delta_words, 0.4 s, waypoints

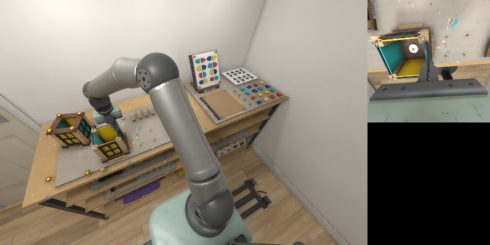R -348 553 435, 2 100 -4, 90 0 44, 2. Base. Camera 727, 0 76 65, 100 0 0

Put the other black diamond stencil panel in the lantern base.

R down 16 tipaway 0 close 2 B500500500
